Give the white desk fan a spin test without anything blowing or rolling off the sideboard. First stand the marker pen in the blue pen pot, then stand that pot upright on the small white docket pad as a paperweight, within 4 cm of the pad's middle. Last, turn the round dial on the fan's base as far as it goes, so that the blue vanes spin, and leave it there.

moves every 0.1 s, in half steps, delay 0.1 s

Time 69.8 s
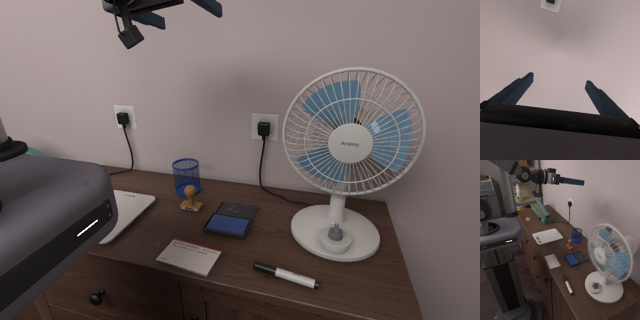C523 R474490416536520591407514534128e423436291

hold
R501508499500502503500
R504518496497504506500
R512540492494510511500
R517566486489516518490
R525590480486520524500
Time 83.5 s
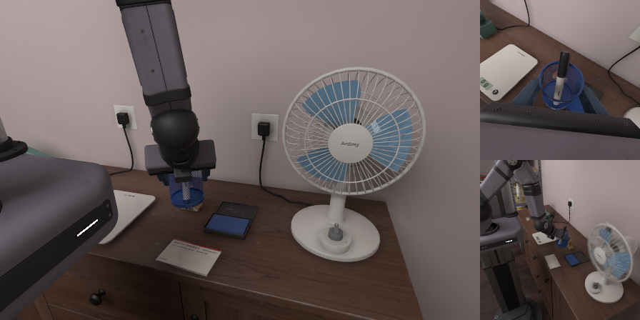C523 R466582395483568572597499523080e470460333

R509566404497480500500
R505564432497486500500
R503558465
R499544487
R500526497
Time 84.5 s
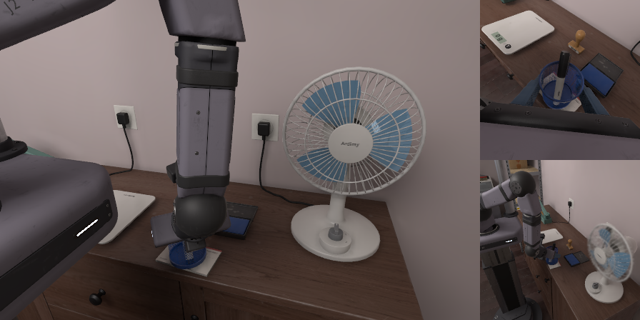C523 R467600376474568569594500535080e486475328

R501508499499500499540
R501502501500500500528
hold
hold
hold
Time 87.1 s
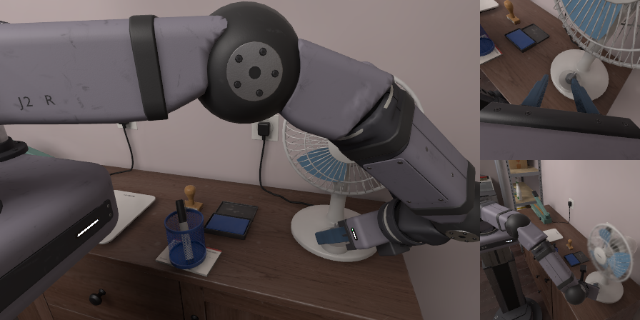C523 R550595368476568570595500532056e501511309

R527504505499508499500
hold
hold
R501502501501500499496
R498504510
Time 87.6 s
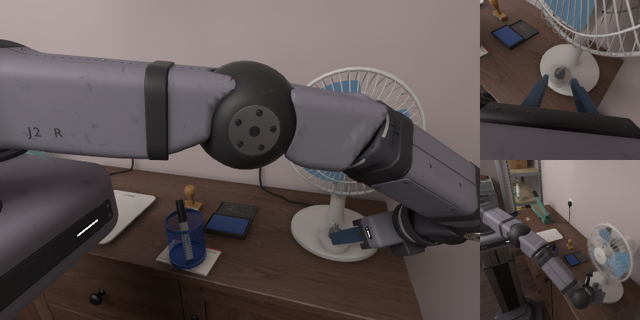C523 R555596368479568570596500528056e501515310

R494508520500500500493
R487514536
R484520545
R486518538
R491510525
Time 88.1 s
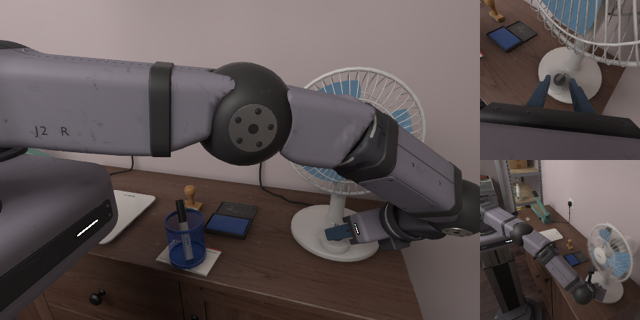C523 R552599375479568570596500528046e500516313

R497504511
hold
hold
R500498500501500501477
hold
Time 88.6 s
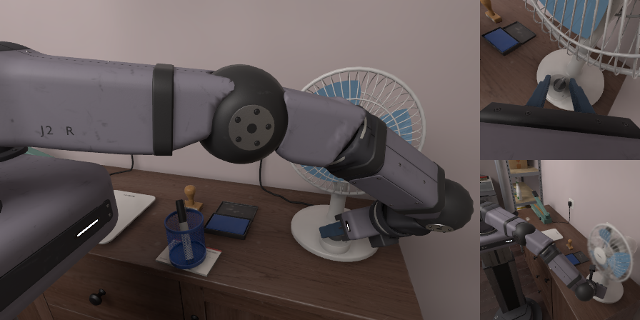C523 R551601379479568570596500528046e500517315

hold
R500500500
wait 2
R503500500500510500490
R504500502503524500500
R504500502504534502500
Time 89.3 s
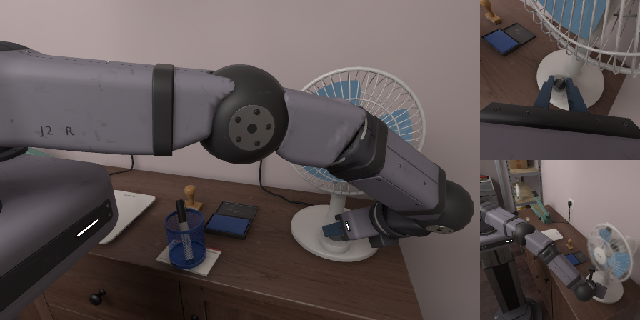C523 R551601379481568571597500525031e500514315

R504500502506540500500
R504498502506546500500
R506498503506550500500
R506498503506552500500
R504498502506550500500
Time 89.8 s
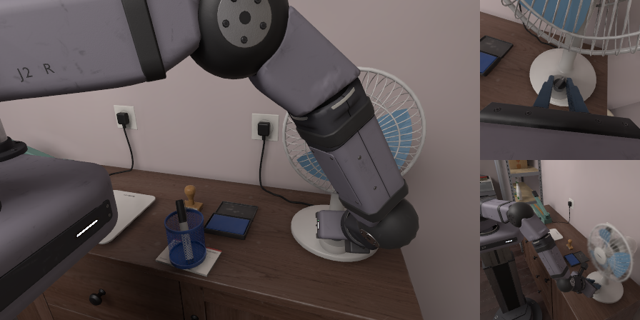C523 R552601379516563576598500480031e497492316

R503498503507548499500
R503498503507548499500
R503498503507548499500
R503498503507548499500
R503498503509548497500
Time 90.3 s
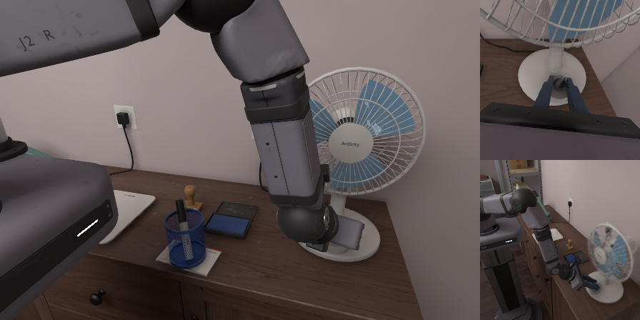C523 R553601378552559561577499436031e492486327

R503498503507550496500
R504498502509552495500
R504498502507554493500
R506498500507554493500
R506496500506554492500
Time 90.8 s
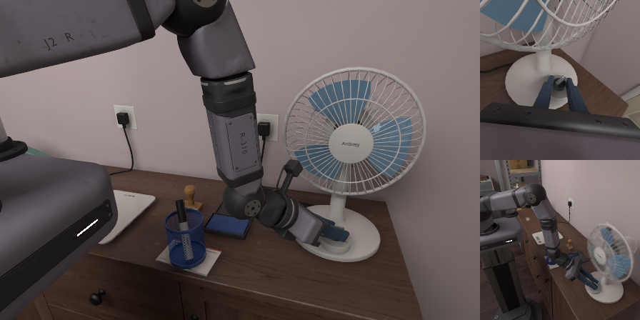C523 R554600377577554533540498409031e484488342

R507496499506556492500
R507496499505556490500
R507496499503556489500
R506496500503548492500
R506496500503534492500
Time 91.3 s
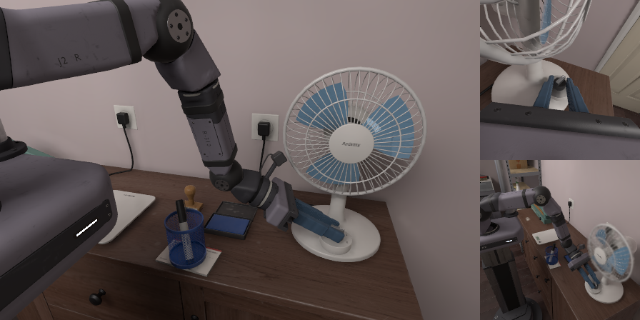C523 R554600375587548487487497401031e471497358

R506496500503518494500
R504496502502508496500
hold
R504498502
hold
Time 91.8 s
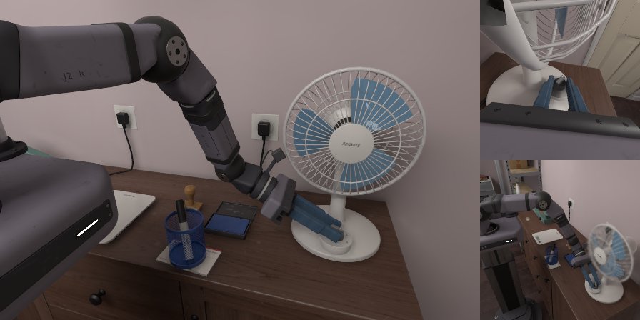C523 R554600375585546473471498404031e469503360

hold
hold
hold
hold
hold
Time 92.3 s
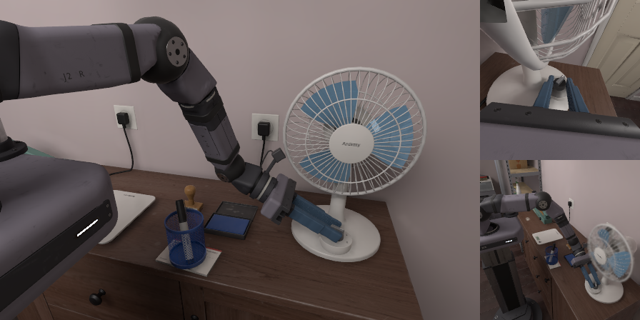C523 R554600375585546473471498404031e469503360

hold
hold
hold
hold
R504498502501500499510
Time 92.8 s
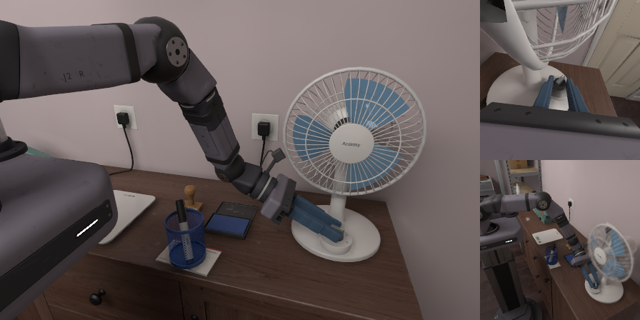C523 R554600375585546473471498404031e469503360

R504498502501500499508
hold
hold
R496496501
R486490505
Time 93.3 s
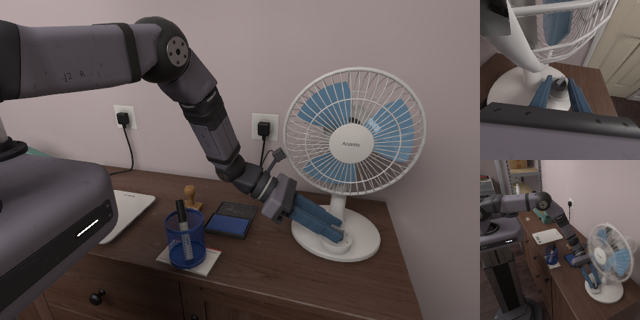C523 R554600375585546473471499404039e469503360

R468482516500500500507
R445470529
R431462540500502500530
R426458547
R435464542
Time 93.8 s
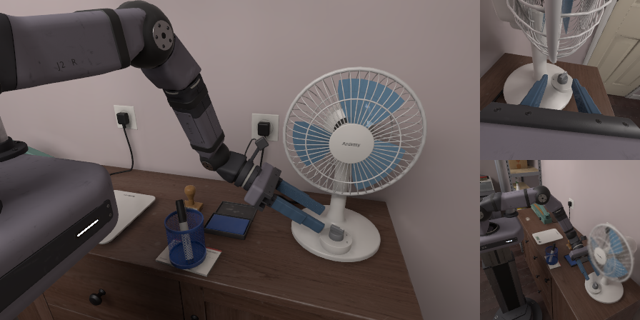C523 R541593383585546473470499404075e459496365

R455474531
R475486518
R491494508
hold
hold
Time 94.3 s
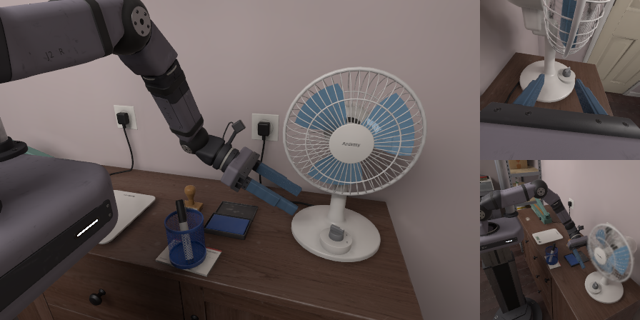C523 R532588389585546473470499405075e454493367

hold
hold
hold
hold
hold
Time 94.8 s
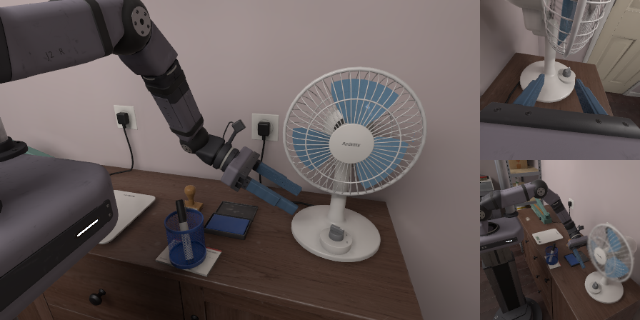C523 R532588389585546473470499405075e454493367

hold
hold
hold
hold
hold
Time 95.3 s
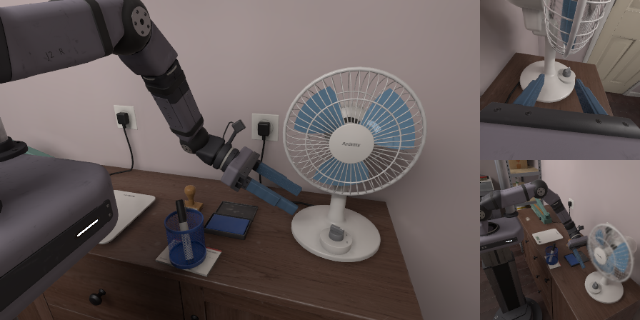C523 R533588389585546473470499405075e454493367

hold
hold
hold
hold
hold
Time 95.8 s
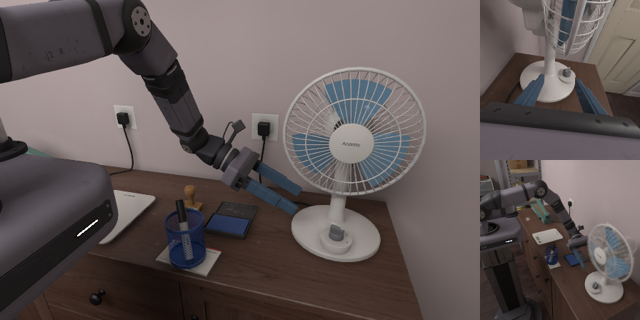C523 R532588389585546473470499405075e454493367

hold
hold
hold
hold
hold
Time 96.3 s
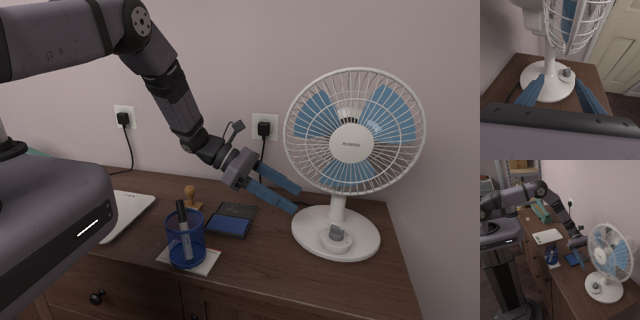C523 R533588389585546473470499405075e454493367

hold
hold
hold
hold
hold
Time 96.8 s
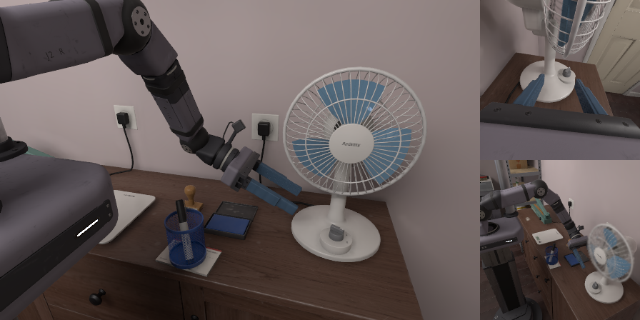C523 R533588389585546473470499405075e454493367

hold
hold
hold
hold
hold
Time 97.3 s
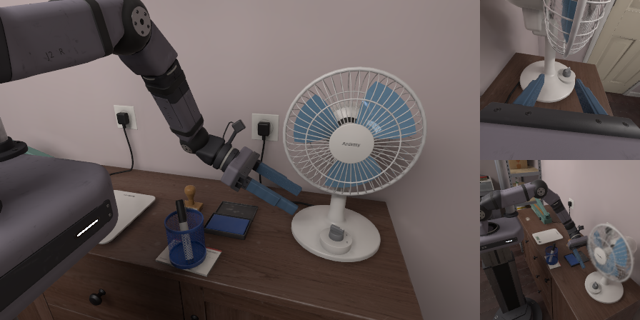C523 R533588389585546473470499405075e454493367

hold
hold
hold
hold
hold
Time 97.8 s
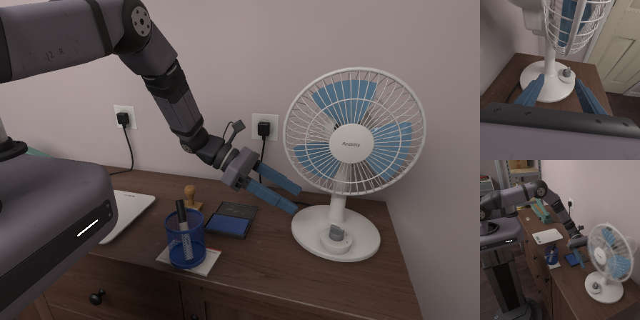C523 R533588389585546473470499405075e454493367

hold
hold
hold
hold
hold
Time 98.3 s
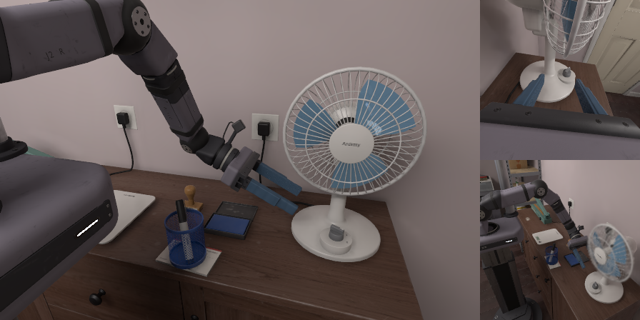C523 R533588389585546473470499405075e454493367

hold
hold
hold
hold
hold
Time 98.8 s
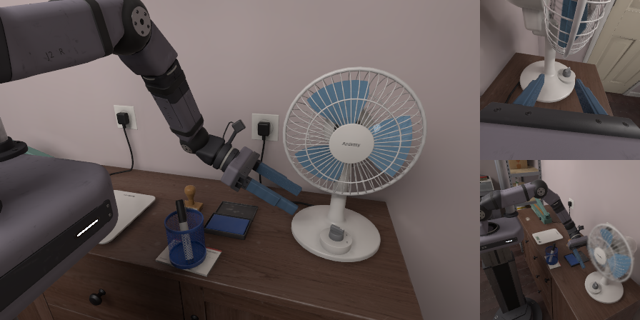C523 R533588389585546473470499405075e454493367

hold
hold
hold
hold
hold
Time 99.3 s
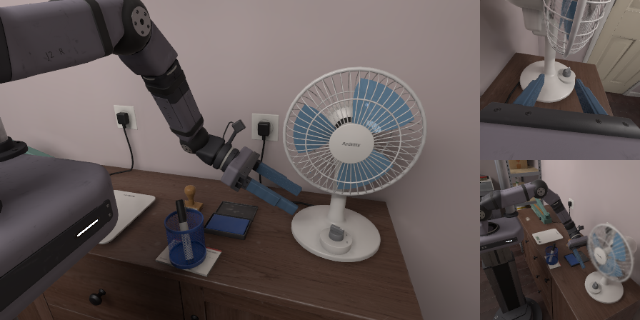C523 R533588389585546473470499405075e454493367

hold
hold
hold
hold
hold
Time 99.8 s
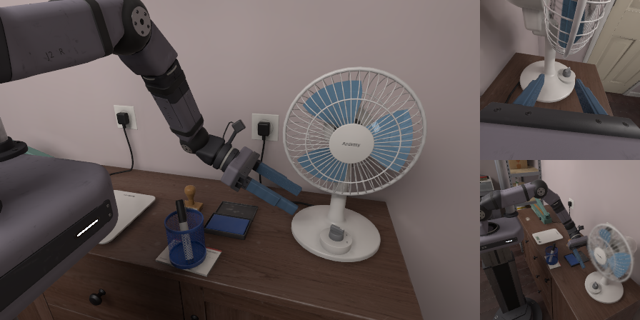C523 R533588389585546473470499405075e454493367

hold
hold
hold
hold
hold
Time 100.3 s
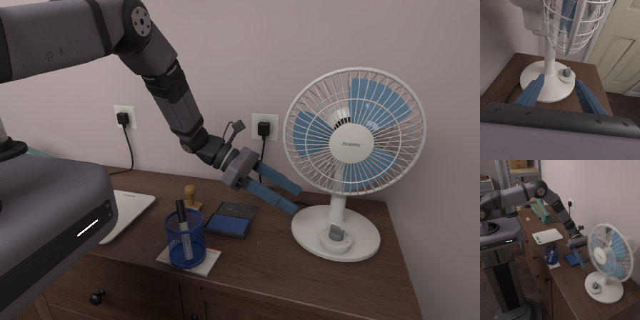C523 R533588389585546473470499405075e454493367

hold
hold
hold
hold
hold
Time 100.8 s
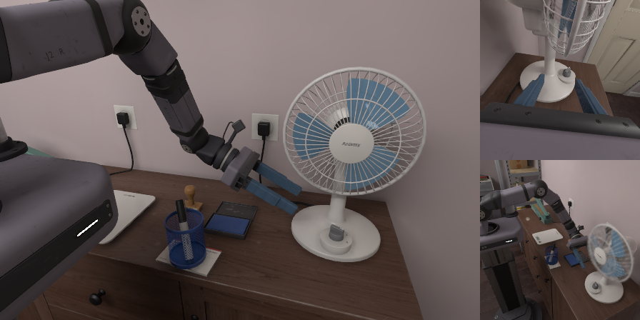C523 R533588389585546473470499405075e454493367

done
